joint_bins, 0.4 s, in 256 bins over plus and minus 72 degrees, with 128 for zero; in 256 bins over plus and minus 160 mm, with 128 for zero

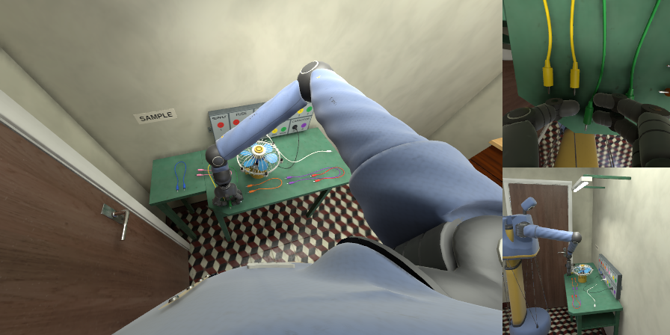R joints 86 14 -123 110 -59 -14 -90, 545 13 2, -4 -1 -100, 6 -100 0, 20, tips 0 -22 158, 15 20 159, -15 21 160. Torso joints 861. Base. Head -12 53. Camera 130 -20 848, 59 -13 -80, -22 -98 0

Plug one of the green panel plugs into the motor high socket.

128 128 128 128 128 128 128 15 128 133 128 128 122 127 128 122 128 128 128 128 128 128 128
